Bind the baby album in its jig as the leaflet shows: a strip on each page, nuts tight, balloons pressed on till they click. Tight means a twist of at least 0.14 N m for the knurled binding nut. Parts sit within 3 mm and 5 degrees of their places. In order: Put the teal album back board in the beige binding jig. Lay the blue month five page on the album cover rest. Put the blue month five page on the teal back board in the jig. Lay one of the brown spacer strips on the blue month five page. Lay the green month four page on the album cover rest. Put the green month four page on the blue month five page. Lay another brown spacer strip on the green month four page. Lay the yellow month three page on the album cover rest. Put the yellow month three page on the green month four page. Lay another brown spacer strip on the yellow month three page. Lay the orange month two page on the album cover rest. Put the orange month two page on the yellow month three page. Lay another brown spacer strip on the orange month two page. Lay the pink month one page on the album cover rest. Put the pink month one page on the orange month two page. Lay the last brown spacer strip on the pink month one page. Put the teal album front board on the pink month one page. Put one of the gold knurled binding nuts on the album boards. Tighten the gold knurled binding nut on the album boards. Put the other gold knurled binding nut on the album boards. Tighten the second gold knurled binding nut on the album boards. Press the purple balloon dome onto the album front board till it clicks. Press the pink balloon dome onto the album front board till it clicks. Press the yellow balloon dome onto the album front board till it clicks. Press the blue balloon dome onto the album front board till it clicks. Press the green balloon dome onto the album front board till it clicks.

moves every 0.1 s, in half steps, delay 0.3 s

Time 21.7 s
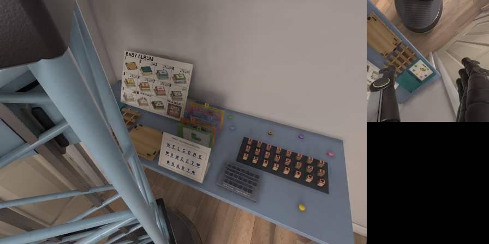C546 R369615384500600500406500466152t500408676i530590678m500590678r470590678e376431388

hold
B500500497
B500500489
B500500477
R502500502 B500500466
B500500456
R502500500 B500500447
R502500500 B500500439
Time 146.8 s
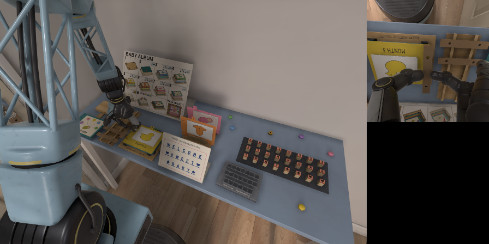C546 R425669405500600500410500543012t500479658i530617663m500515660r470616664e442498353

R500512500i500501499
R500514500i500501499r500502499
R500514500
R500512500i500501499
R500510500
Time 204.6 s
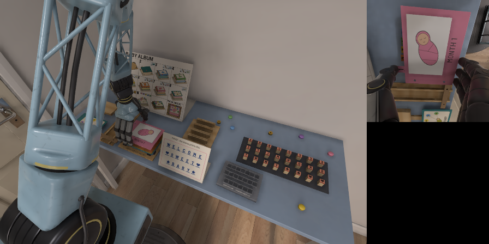C546 R434669403501600498458498409143t500415676i530581678m500581678r470581679e468502352

R500510500
hold
hold
hold
hold
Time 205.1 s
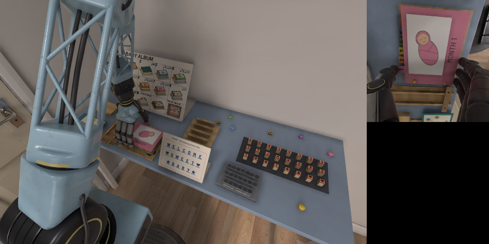C546 R434672403501600498458498409143t500415676i530581678m500581678r470581679e468504354

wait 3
R500502500
Rt500504501i500497500m500498500
Rt500501500i500499500m500499500r500499500
R500498500t500499500i500501500m500501500r500501500
R500496500
R500496500t500499500i500501500m500501500r500502500
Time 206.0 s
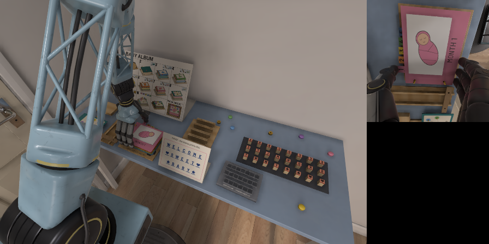C546 R434672403501600498458498409143t500415676i530581678m500581678r470580679e468504354

R500496500t500499500i500502500m500501500
R500492500t500497500i500504500m500504500r500504500
R500474500t500495500i500506500m500506500r500506500
R500456498t500496500m500505500
R499454494502502500500t500498500
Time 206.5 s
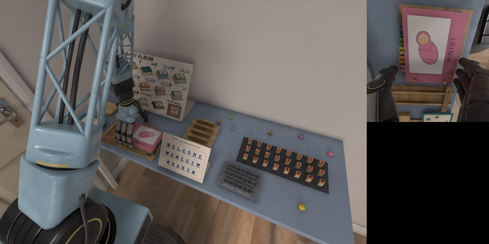C546 R434671403501600498458498409146t500413676i530584678m500583678r470583678e468503353

R497464492504502503500
R499482494
R499494496
hold
hold
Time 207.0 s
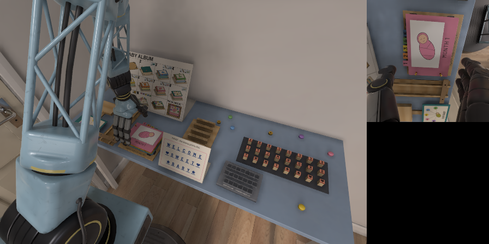C546 R434661402500600500457500410152t500408676i530589678m500589678r470589678e468497345

Rr500501500
Ri500506498r500506498
Ri500514494m500501500r500516492
Rt500499500i500522489r500528484
Ri500525486m500501500r500523486
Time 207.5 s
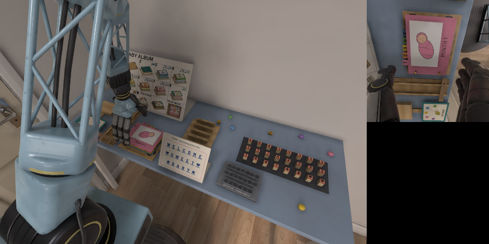C546 R434661401500600500457499410152t500408676i530590677m500589678r470591678e468497345

Ri500520487m500501500r500516489
Ri500514490r500510492
hold
Ri500504496r500505496
R498500500t500502500m500498500
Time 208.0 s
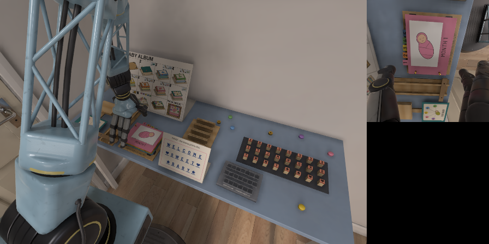C546 R434661401500600500457499410152t500407675i530620661m500591678r470619661e468497345

R478500497t500506500m500494500
R456502494t500509500m500491500
R443504490t500510500m500490500
R441504490t500510500m500490500
R441502490t500509500m500490500
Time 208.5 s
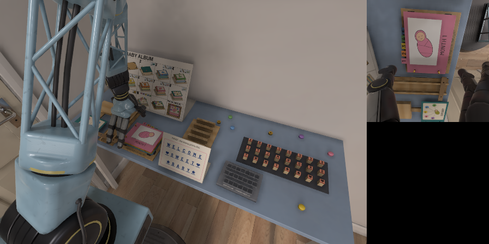C546 R429662401500600500457499410148t500413676i530624657m500584678r470624657e466497346

R439502490t500507500m500490500
R439504492t500506500m500489500
R443506492500500500500t500506500m500489500
R448508495t500507500m500489500
R454512500t500508500m500489500
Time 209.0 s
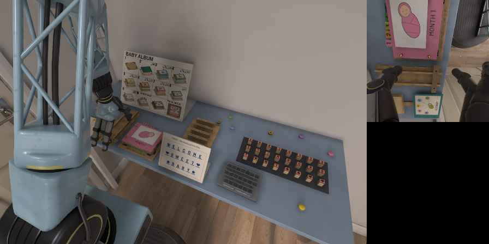C546 R413663398500600500457500410119t500426676i530624657m500568678r470624657e456497350

R463514503t500508499m500489500
R471514504t500508499m500488500
R477514505t500509500m500488495
R477516505t500509500m500488490
R479518507t500509500m500489485
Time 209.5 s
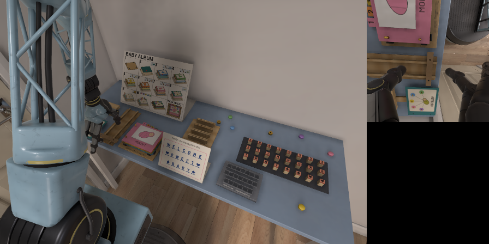C546 R402666398500600499457500410092t500436676i530624657m500551678r470624657e448500355

R483518508t500509500m500490487
R491512507t500509498m500491491
R496504501t500510493m500490496
Rt500511488m500494499
Rt500511485m500495500
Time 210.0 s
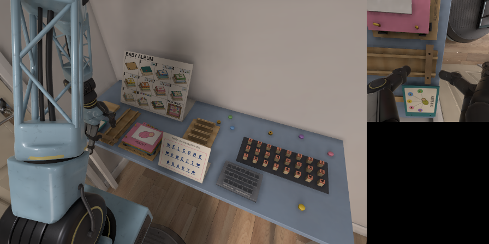C546 R397670400500600499457499410061t500448676i530624657m500533661r470624657e445504360

Rt500510487m500495500
Rt500510493
Rt500508497m500497500
Rt500506500
Rt500505501
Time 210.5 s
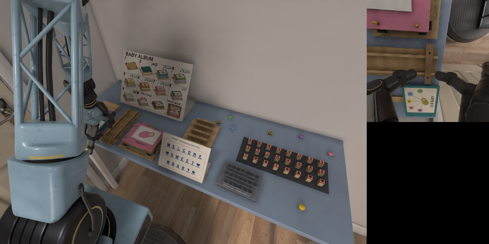C546 R397670400500600500457500410034t500466658i530624657m500524660r470624657e445503360

Rt500503501
R500504500t500502500i500498502m500497499r500498502
R500522498495500503500t500502500i500501500m500499500r500501500
R499542496491500505500t500501500
R500544498t500503499i500497503m500497499r500497503
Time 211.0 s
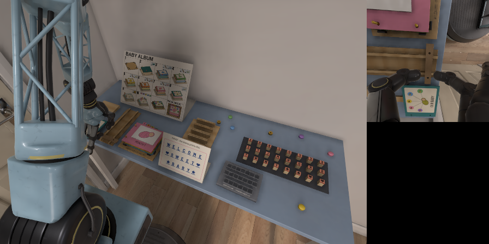C546 R397670400500600500457500410026t500472658i530624657m500522660r470624657e444504360

R498532500498500502500t500503500i500499500m500501501r500499500
R498516498t500502500i500501499r500502498
Ri500503497m500502501
Ri500505496
hold
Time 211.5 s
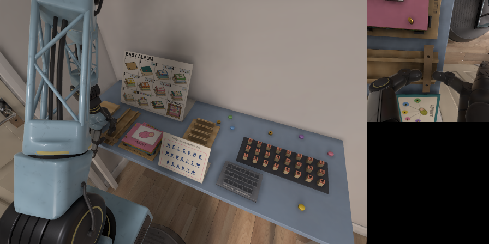C546 R396679399497600495457494410022t500475658i530621660m500521660r470621660e446511367

Rt500502500i500502498m500498500r500502498
Rt500505500m500495500
Rt500505500m500495500
Rt500504500m500495500
Rt500504500m500495500
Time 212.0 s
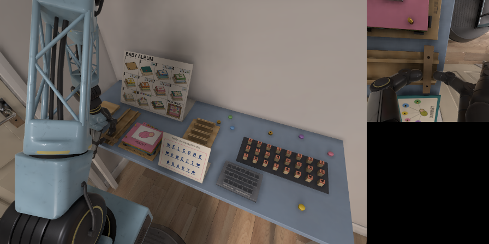C546 R396679399497600495457495410020t500477658i530625657m500520660r470622659e446511367

R500500500m500495500
Rt500499499m500498499
Rt500500499i500497503r500501499
Ri500495504m500498498r500499500
Rt500502499i500495504m500497499
Rr500500499
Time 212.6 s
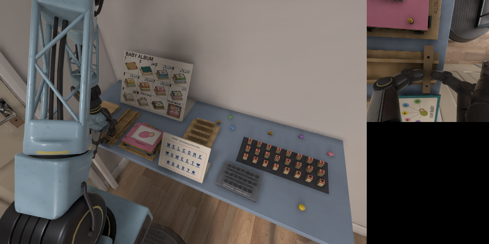C546 R396679399497600495457495410012t500480658i530624657m500515661r470621660e446511367

Ri500496503
hold
R500496500
R500474500
R502452500500504500500
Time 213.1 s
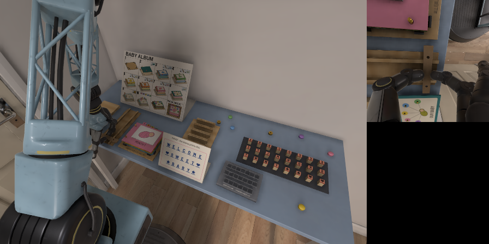C546 R396679399497600495457495410012t500480658i530617663m500515661r470615665e446511367

R510442501500516500500
R518448502500532500500
R525468506500550498500
R535488507500564498500
R539500509500572498500
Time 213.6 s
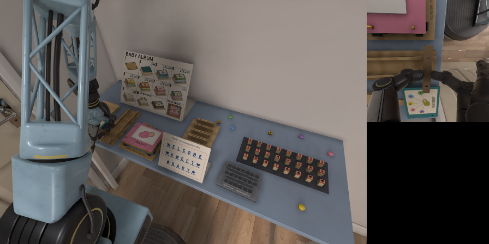C546 R398668399497600496446495416012t500480658i530616664m500515661r470614666e449503359

R541502510501574496500
R539502507501574496500
R539504507501574496500
R541504508501574496500
R539502509501572496500
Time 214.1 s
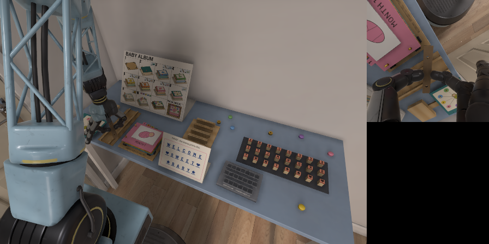C546 R408667402497600498406497466012t500480658i530616664m500515661r470614666e445499354

R537502509501568496500
R535502507501562496500
R527502506500546498500
R520500505500526498500
R516502502500512498500
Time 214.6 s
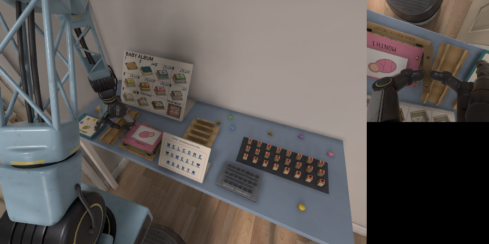C546 R419668404499600500405500531012t500480658i530616664m500515661r470614666e440497353

R512502502
hold
hold
hold
hold
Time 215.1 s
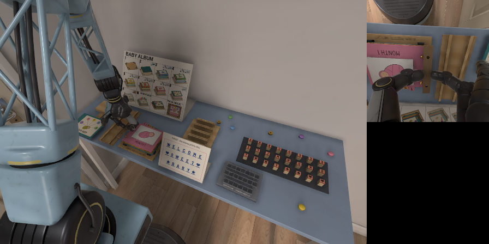C546 R422668405500600500410500543012t500480658i530616664m500515661r470614666e440498353

hold
R508500499502500500500m500497498r500505496
R516502498
R519502497t500501499i500501499r500506495
R514504498500500502500i500502499
R508504499m500498499
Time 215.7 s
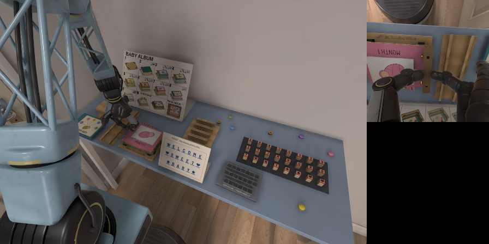C546 R423668405500600501410500543012t500480658i530616664m500515661r470615665e441497353

R504506501i500501499
R500508500i500502498r500505496
R500510500
R500512500i500501499
R500514500
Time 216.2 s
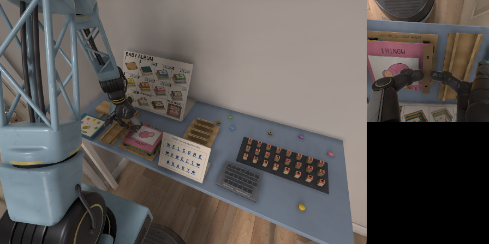C546 R426670405499600500410499543012t500479658i530618663m500515660r470617664e443498354

R500512500
R502510500i500501500
hold
R500502500
hold
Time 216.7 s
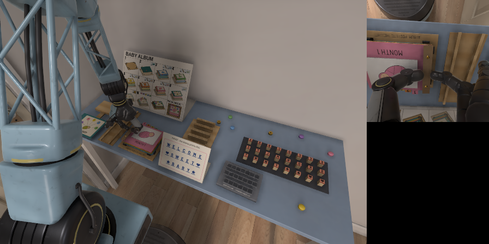C546 R426673405499600500410499543012t500479658i530619662m500515660r470622660e442500356

Ri500501499
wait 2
R500498500t500501500m500499500
R500496500t500500499i500499501m500499500
Rt500499500m500501500
R500496500
R500496500t500498500m500502500
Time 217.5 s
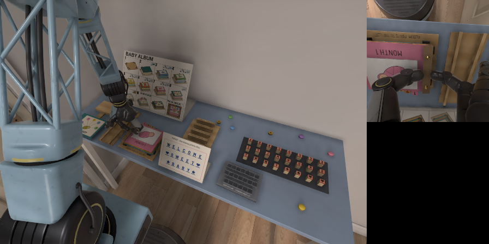C546 R426673405499600500410499543012t500479658i530621660m500515661r470622660e442500356

R502492498t500496500i500502498m500506500r500501499
R502470498t500496500i500503497m500507500r500502498
R504448499i500504497r500503497
R517446492t500499500
R528460490i500502498r500504496
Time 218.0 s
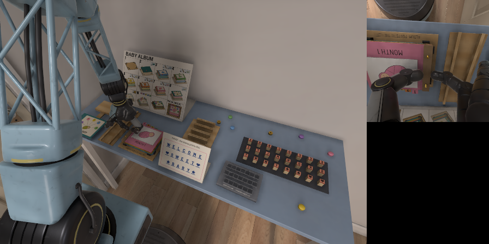C546 R426672405499600500410499543018t500477658i530621660m500519661r470621660e443498354

R521480493r500505496
R508494497
Rr500503497
R500500500
hold
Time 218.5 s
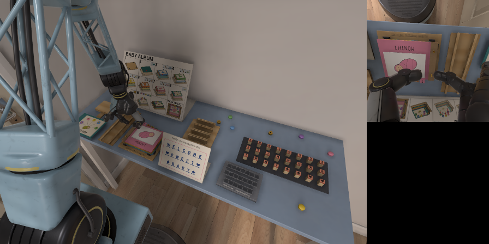C546 R431661403499600501410499543024t500475658i530624657m500523661r470623659e446493345

Rt500493508i500496504m500508507r500495504
Rt500473519i500485512m500528518r500485512
Rt500448520i500474518m500546519r500474518
Rt500443511i500475516m500552510r500472517
Rt500460501i500480510r500479510
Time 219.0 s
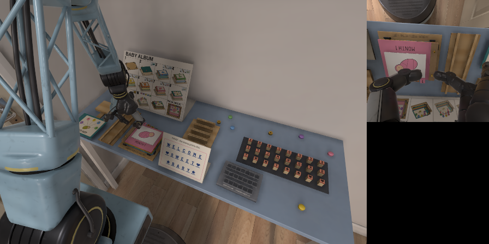C546 R430661403499600500410499543032t500472662i530623658m500527665r470622659e446493346

Rt500480497i500488505r500489505
Rt500490496m500511497
Rt500494498
R496500501502498500500t500498499i500498501m500501499r500498500
R477500507500484500500t500504500i500495501m500496500r500495500
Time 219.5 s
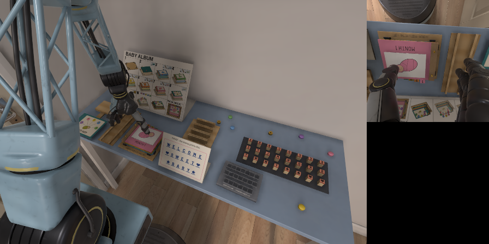C546 R430661403499600500410499543148t500412678i530592678m500584680r470591678e446493346

R452500514500466500500t500505500i500495500m500495500
R422500522500448500500t500504500m500496500r500496500
R401498527500434500500t500503499i500497499m500497499r500496499
R393500528500428500500t500503500i500496500m500498500r500496500
R393500530500426500500t500499500i500499500m500501500r500501500
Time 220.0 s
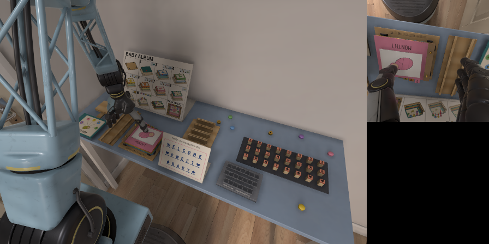C546 R423661405499600501404499527147t500413676i530585679m500584678r470586679e444494348

R393500530500426500500t500499500m500499500r500501500
R391500529502426500500t500501500i500499500m500499500r500499500e470528538
R391500529502426500500t500501500i500499500m500499500r500499500e470532540
R393500528500426500500e476538543
R399500529500430502500t500501500i500499500r500499500e480540542
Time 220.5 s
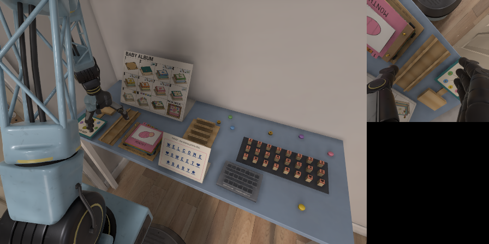C546 R395661413500600500409500460144t500414676i530583678m500582678r470583678e437501358

R408500526500438502500i500500499r500500499e478538539
R433500517502456500500i500501500r500501500e484528528
R458500510502476500500i500501500m500499500r500501500e488518516
R477500507500490502500i500499500m500499500r500499500e493510507
R485500504m500499500e494506503
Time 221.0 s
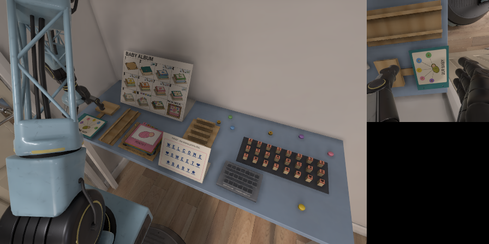C546 R368661420500600500451500413141t500416676i530581678m500581678r470582678e431511369

R494500503m500501500e498502502
R498498500e500498500
Re500498500
hold
hold
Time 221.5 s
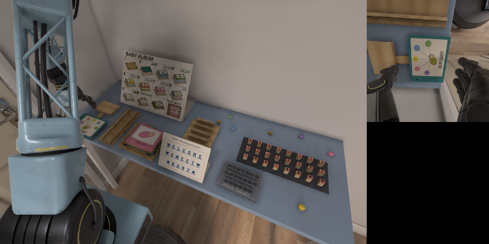C546 R363661421500600500457500410141t500417676i530581678m500581678r470581678e430513370

R500520500
R500540500498498500500
R500548502498498502500
R502544500
R502534498
R500528500500500500500
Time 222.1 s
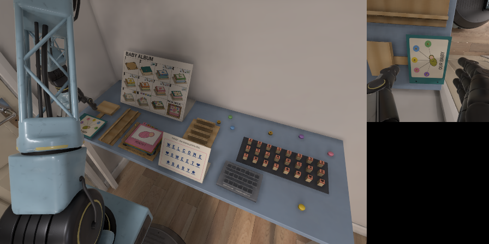C546 R363667421500600499458499409141t500417676i530581678m500581678r470581678e429517374

R500526500
R502524498
R500514498
hold
hold
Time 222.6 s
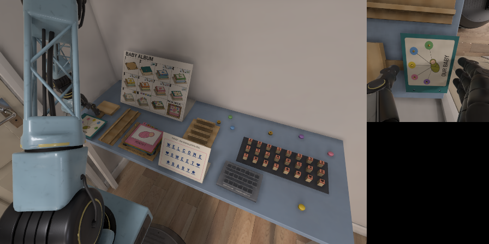C546 R363676421499600498458498409141t500417676i530581678m500581678r470581678e427521377

hold
R500500500t500503500i500496500m500497500r500496500
Rt500506500i500493500m500493500r500493500
Rt500510500i500490500m500490500r500490500
Rt500511500i500495500m500491500r500495500
Ri500495500m500496500r500495500
